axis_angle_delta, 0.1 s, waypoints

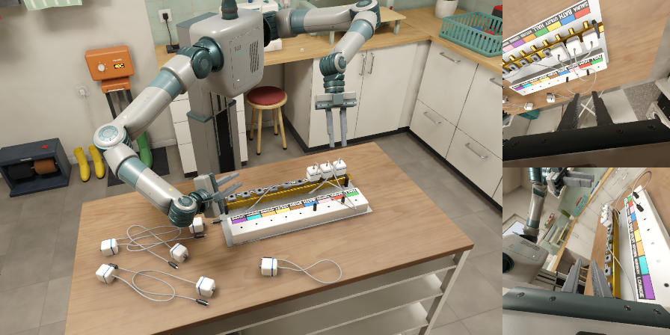R 418 -437 171, -9 96 -27, 44 -21 -87, 24. L 640 -163 249, 39 -43 -82, 75 66 1, 29. Base. Camera 1066 -1105 949, -51 59 -62, 78 62 -5

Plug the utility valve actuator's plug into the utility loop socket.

right position: -1.4 -1.9 -1.7; rotation: -0.84 -0.32 0.45 18.0
left position: 0.0 0.0 0.0; rotation: 0.19 0.93 -0.33 0.3
base: 0.0 0.0 0.0
